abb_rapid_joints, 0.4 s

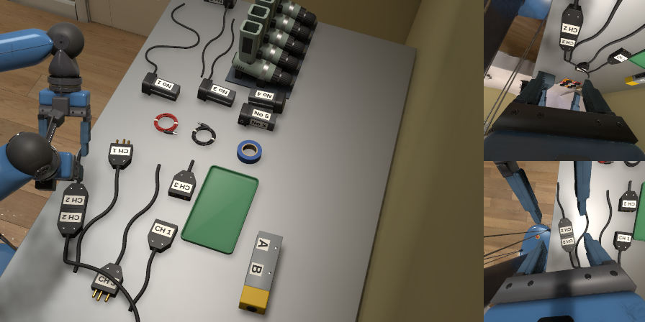R joints -5 -28 131 21 -85 130, 316 -115 196, 26 38 -89, 83 -56 0, 72. L joints -24 5 96 41 -104 -91, 353 -60 190, -36 -53 -77, 83 -56 0, 72. Torso joints 815. Camera 146 -894 1273, 38 46 -80, 83 -55 8
T_ROB_R: MoveAbsJ [-5.2,-28.2,130.7,20.7,-84.8,130.5], vmax, fine, tool0;
T_ROB_R: g_MoveTo 72.0;
T_ROB_L: MoveAbsJ [-23.9,4.8,95.6,40.7,-104.4,-91.0], vmax, fine, tool0;
T_ROB_L: g_MoveTo 72.0;
Set_torso [815.2];

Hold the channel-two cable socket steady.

T_ROB_R: MoveAbsJ [-5.1,-28.2,131.0,20.7,-85.1,130.5], vmax, fine, tool0;
T_ROB_L: MoveAbsJ [-23.9,4.8,95.9,40.7,-104.6,-90.8], vmax, fine, tool0;
Set_torso [773.1];
